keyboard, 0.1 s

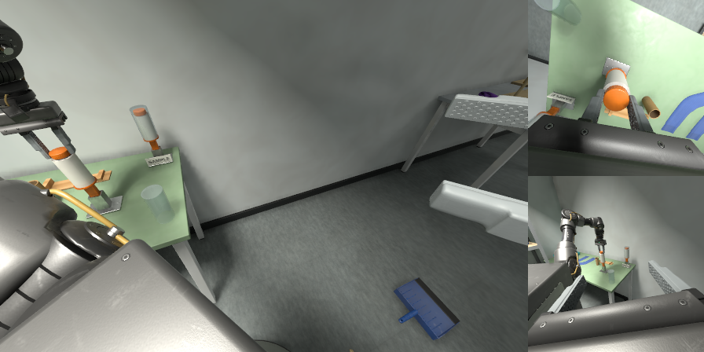R 157 83 130, -82 7 57, 56 -17 81, 110. L -556 298 437, 0 100 0, -88 0 -48, 41. Camera 536, 0 66 75, 100 0 0

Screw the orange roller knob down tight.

L> e3 x6
